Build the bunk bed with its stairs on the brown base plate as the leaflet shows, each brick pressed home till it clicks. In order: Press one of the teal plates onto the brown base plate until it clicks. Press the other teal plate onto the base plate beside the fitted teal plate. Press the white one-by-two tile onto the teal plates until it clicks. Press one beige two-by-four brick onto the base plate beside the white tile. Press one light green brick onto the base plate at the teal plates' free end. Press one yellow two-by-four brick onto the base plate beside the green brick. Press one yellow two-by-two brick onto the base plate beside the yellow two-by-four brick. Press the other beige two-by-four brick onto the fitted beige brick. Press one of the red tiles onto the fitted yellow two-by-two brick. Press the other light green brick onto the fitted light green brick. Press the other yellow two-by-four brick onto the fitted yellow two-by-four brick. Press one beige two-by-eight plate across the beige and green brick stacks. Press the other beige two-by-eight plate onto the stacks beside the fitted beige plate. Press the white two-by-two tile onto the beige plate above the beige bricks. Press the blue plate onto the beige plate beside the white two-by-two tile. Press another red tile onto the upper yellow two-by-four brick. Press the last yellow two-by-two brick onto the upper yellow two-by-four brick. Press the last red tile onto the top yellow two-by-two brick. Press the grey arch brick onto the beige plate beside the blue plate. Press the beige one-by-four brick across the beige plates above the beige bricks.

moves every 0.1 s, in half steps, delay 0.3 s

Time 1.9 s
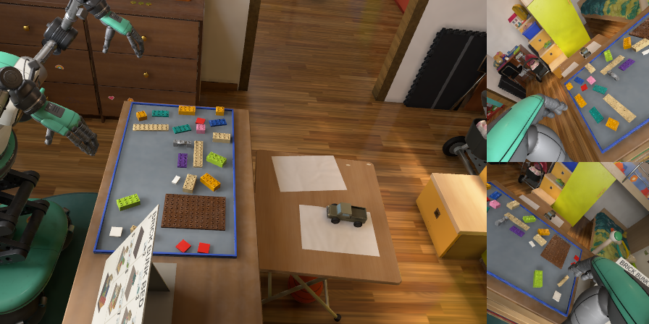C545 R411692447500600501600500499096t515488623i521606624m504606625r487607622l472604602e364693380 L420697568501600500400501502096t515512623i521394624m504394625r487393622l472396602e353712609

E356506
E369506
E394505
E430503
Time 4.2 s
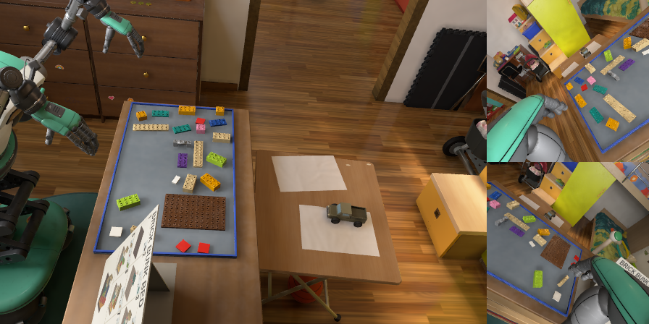C545 R411692447500600501600500499096t515488623i521606624m504606625r487607622l472604602e364693380 L420697568501600500400501502096t515512623i521394624m504394625r487393622l472396602e353712609

E562506
hold
hold
hold
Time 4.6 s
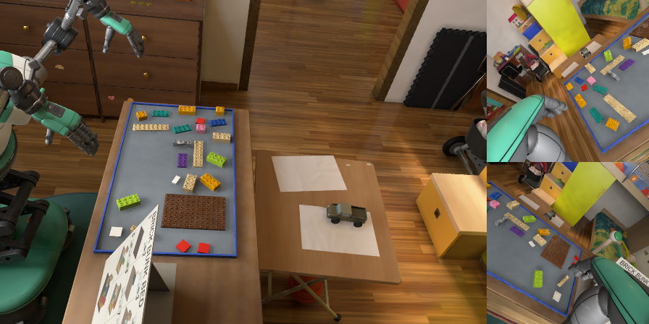C545 R411692447500600501600500499096t515488623i521606624m504606625r487607622l472604602e364693380 L420697568501600500400501502096t515512623i521394624m504394625r487393622l472396602e353712609

hold
hold
hold
R487506486
R473510470
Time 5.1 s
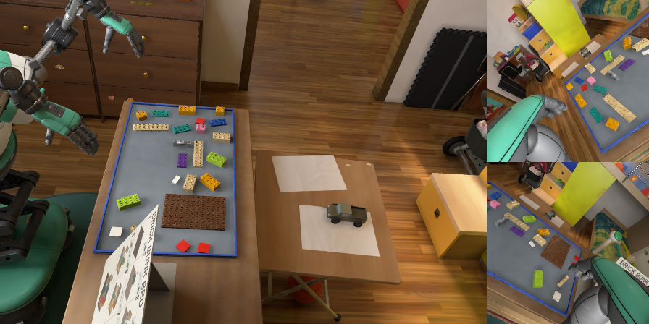C545 R411692447500600501600500499096t515488623i521606624m504606625r487607622l472604602e364693380 L420697568501600500400501502096t515512623i521394624m504394625r487393622l472396602e353712609

R458514452
R449516443e474536461
R454516447
R466512458
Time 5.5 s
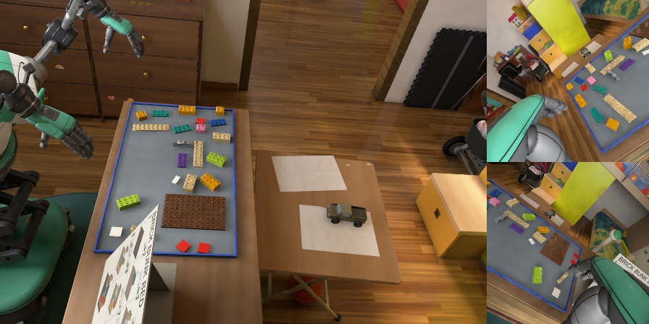C545 R409693444500600501600500499096t515488623i521606624m504606625r487607622l472604602e362695377 L420697568501600499400501502096t515512623i521394624m504394625r487393622l472396602e353712609

R480506478
hold
hold
hold
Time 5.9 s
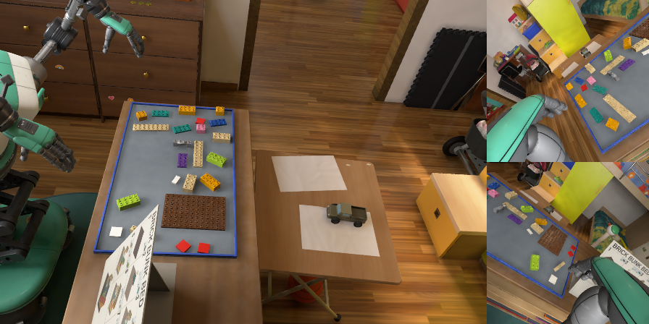C545 R399696434501600501600499498096t515488623i521606624m504606625r487607622l472604602e356702370 L420697568501600500400501502096t515512623i521394624m504394625r487393622l472396602e353712609

hold
hold
R500504500
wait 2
R498502499
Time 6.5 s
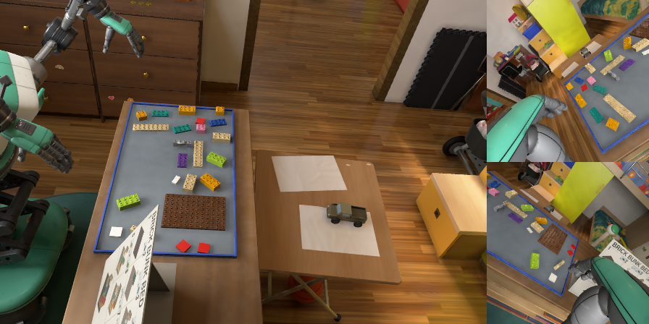C545 R398696433500600501600500498096t515488623i521606624m504606625r487607622l472604602e355702369 L420697568501600500400501502096t515512623i521394624m504394625r487393622l472396602e353712609

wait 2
B501498500
B506491501
B513480502
B520469504
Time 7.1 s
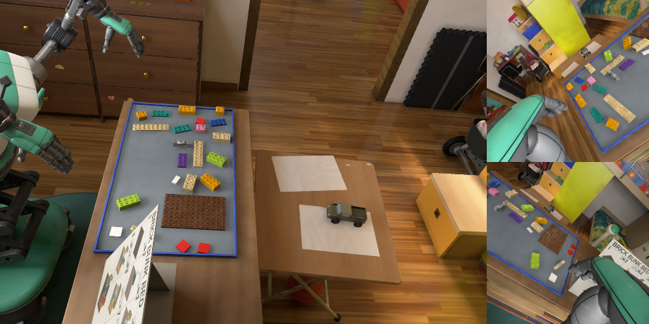C545 R398696433500600501600500498096t515488623i521606624m504606625r487607622l472604602e355702369 L420697568501600500400501502096t515512623i521394624m504394625r487393622l472396602e353712609

B525461504
B530454505
B533448506
B536444507
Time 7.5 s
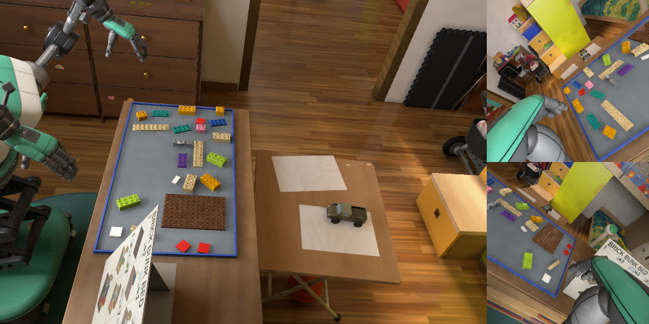C545 R404696425501600500600499499096t515488623i521606624m504606625r487607622l472604602e360702362 L425697560501600499400501501096t515512623i521394624m504394625r487393622l472396602e357712602

B537443506
B537444506
B535446506
B532450506
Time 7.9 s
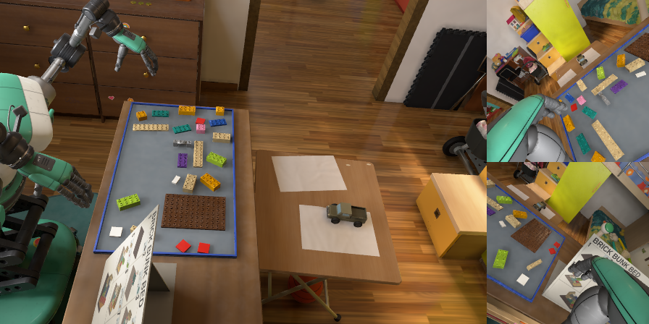C545 R419696405501600500600499501096t515488623i521606624m504606625r487607622l472604602e375702342 L437697540501600499400501499096t515512623i521394624m504394625r487393622l472396602e368712582

B527457505
B522466504
B516475503
B510485502
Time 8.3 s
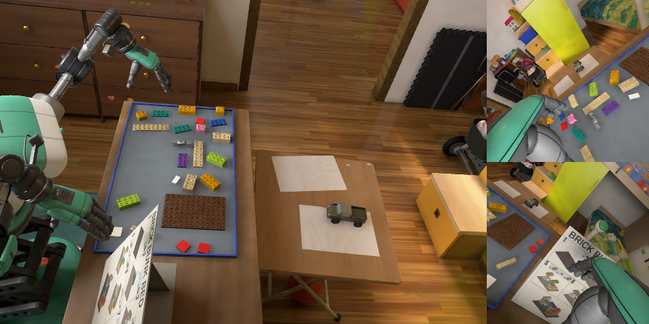C545 R434696384500600501600500503096t515488623i521606624m504606625r487607622l472604602e392702321 L450697520501600500400500498096t515512623i521394624m504394625r487393622l472396602e380712561

hold
hold
hold
hold
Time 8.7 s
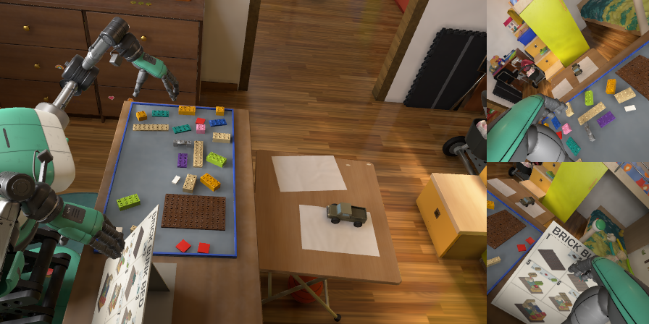C545 R441696376500600501600500503096t515488623i521606624m504606625r487607622l472604602e401702310 L456697511500600500400500497096t515512623i521394624m504394625r487393622l472396602e387712550

hold
hold
hold
hold
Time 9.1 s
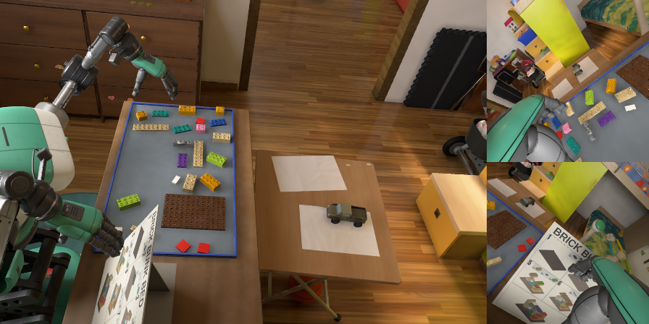C545 R440696377500600501600499503096t515488623i521606624m504606625r487607622l472604602e401702311 L455697512501600500400501497096t515512623i521394624m504394625r487393622l472396602e387712550

hold
Li499500500m500513500r500505501
Li496500500m500539491r500528499l501515506
Li495500500m501556468r501560478l505546502
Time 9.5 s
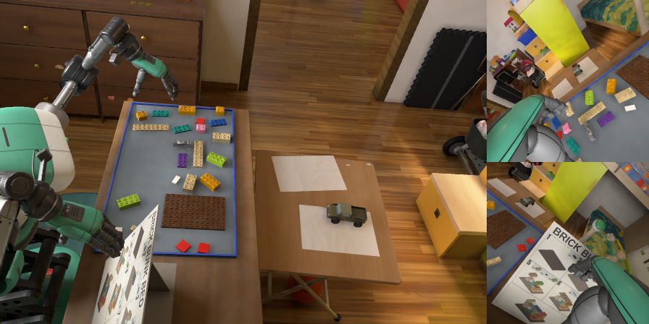C545 R441696377500600501600500503096t515488623i521606624m504606625r487607622l472604602e401702310 L455697512501600500400501497096t515512623i521394624m504394625r487393622l472396602e387712550

Li496500500m502545454r502558452l507563477
Lm502521461r504532448l506546454
Lm501505480r502507468l503516460
Ll501500482
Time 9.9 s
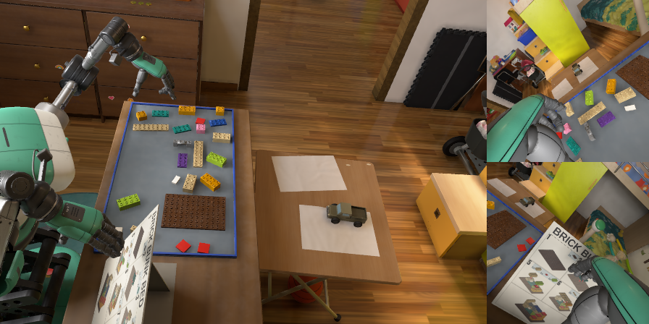C545 R441696377500600501600500503096t515488623i521606624m504606625r487607622l472604602e401702310 L455697512501600500400501497077t515512623i517395624m505445604r486443610l474430608e387712550

Lr500500498l500498495
L501502503500502500500t500496501i499509501r500500499l501500496
L503502507500508500500t500490501i499515501
L505506515500516500500t500489501i500515496
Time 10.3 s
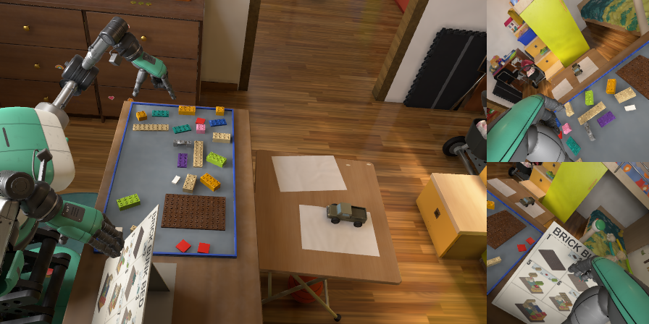C545 R441696377500600501600500503096t515488623i521606624m504606625r487607622l472604602e401702310 L455697512501600500400501497072t515512623i516395624m506456575r490460567l479461563e387712550

L511516523500526500500t500489500i500513489
L515524530500532500500t500490495i501513484
L517530534500536500500t500488488i501510488
L516534535500540500500t501488483i501503493
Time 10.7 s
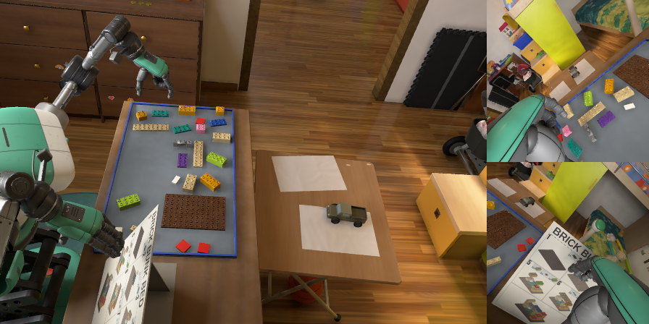C545 R441696376500600501600500503096t515488623i521606624m504606625r487607622l472604602e401702310 L456697514501600500400501503055t515503624i515410624m506456575r490460566l479461560e386713550

L516538535498540499500t500490487i500501498
L518540537498540499500t499496498i500504499m500500499r500499499
L518544537500540500500t499502501i500501500r500499500
L516546535500540500500t500497498i500501500
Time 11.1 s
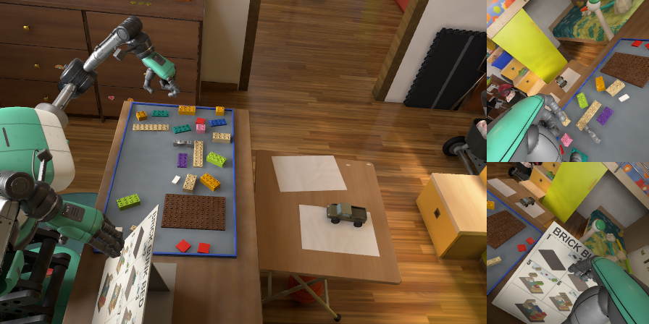C545 R441696377500600501600500503096t515488623i521606624m504606625r487607622l472604602e401702310 L460702520500600500404500528032t516488613i516424608m506456575r490460566l479461560e384717552

L516550535500538500500t501491495i501504498m500500498r500500498l500500498
L516552535500538500500t501499498i500499500m500500501r499500500l499500500
L518558537500540500500t500502500m500500501r500500501l500500501
L518564537500540500500l500500501
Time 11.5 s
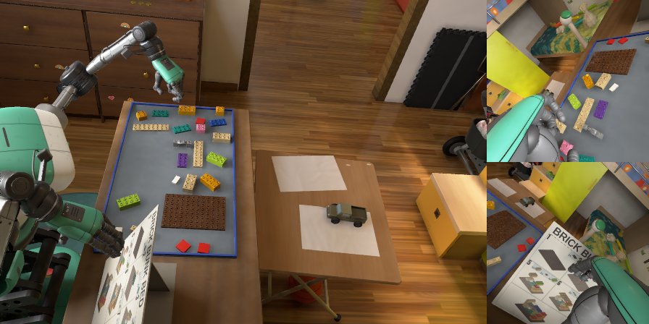C545 R441696377500600501600500503096t515488623i521606624m504606625r487607622l472604602e401702310 L464711527500600499416500554028t515484609i516425607m506456574r490459566l479461560e383720552

L516572535501540498500t500501500
L514582534501538498500
L515594533500534500500e512508500
L512598526500528500500e507508500
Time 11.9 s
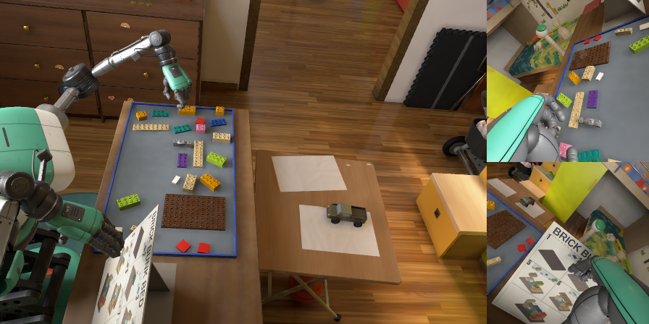C545 R441696377500600501600500503096t515488623i521606624m504606625r487607622l472604602e401702310 L468724536500600499437500577026t516482607i516424607m506456574r490459566l479461560e385722552

L507584516500518500500
L502564508500510500500
L501540503
L500524500
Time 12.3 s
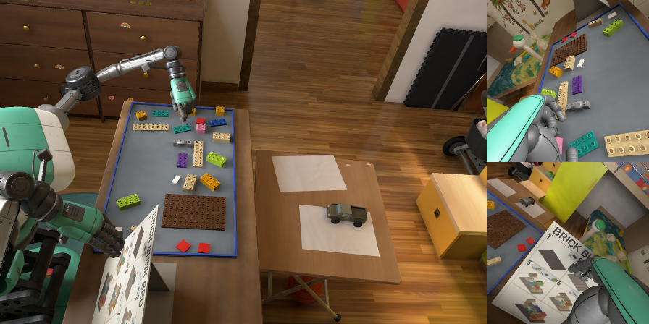C545 R441696377500600501600500503096t515488623i521606624m504606625r487607622l472604602e401702310 L472743542500600500456500590026t516482607i516424607m506456574r490459566l479461560e387725552

L498514499
L498508499
hold
hold
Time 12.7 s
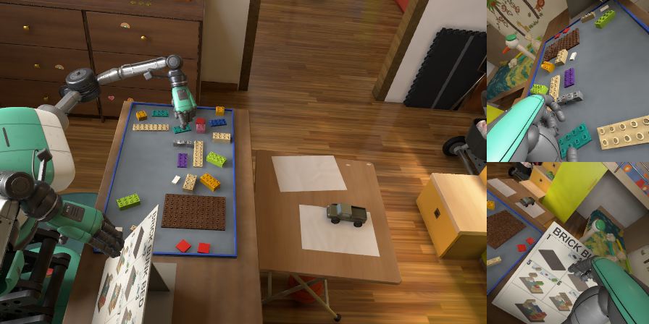C545 R441696377500600501600499503096t515488623i521606624m504606625r487607622l472604602e401702310 L472751542500600500458500591026t516482607i516424607m506456574r490459566l479461560e387727552

L503514499
L505528499501500498500
L505536499
L503534499
L500526500
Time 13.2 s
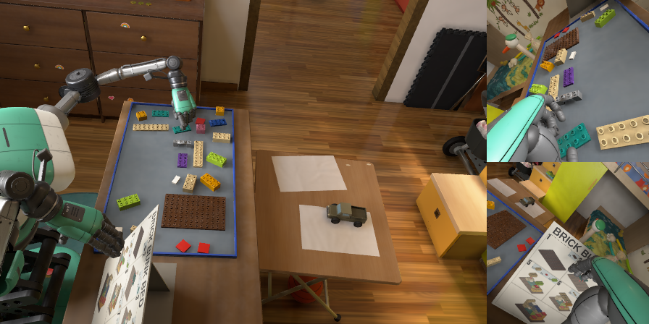C545 R441696377500600501600500503096t515488623i521606624m504606625r487607622l472604602e401702310 L472751542500600500458500591026t516482607i516424607m506456574r490459566l479461560e386727552

L498520499
L500512500
hold
hold
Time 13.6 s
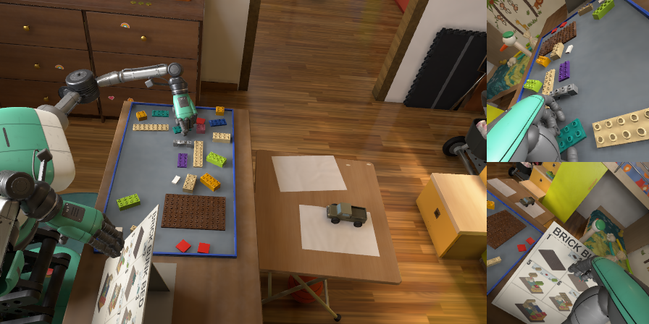C545 R441696377500600501600500503096t515488623i521606624m504606625r487607622l472604602e401702310 L473758542500600500458500591027t516482607i516424607m506456574r490459566l479461560e386728553

hold
L500496500i500499501
L500488500t500497500i500502501
L500488500t500495500i500505501
Lt501495500
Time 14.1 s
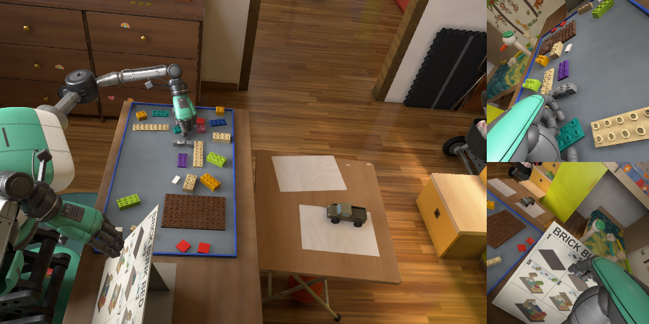C545 R440696376500600501600499503096t515488623i521606624m504606625r487607622l472604602e401702310 L473759542501600500458500591026t516482606i516425607m506456574r490459566l479461560e385728553

Li501505500
Li501506500
Li501506500
Lt500498500i501506500
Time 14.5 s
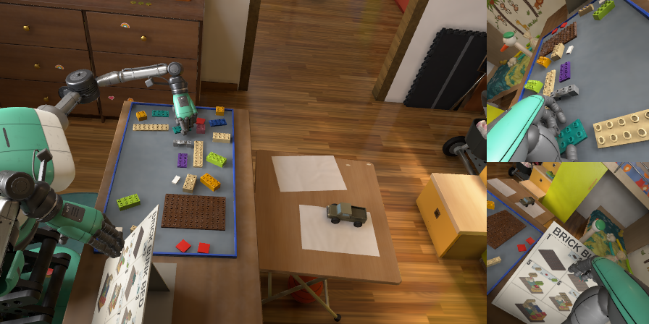C545 R441696377500600501600500503096t515488623i521606624m504606625r487607622l472604602e401702310 L473757542500600500458500591022t516479607i516428608m506456574r490459566l479461560e386728553

Lt500497500i500506500
Lt500496500i500506500
Lt500496500i500506500
Lt500499499i500502498
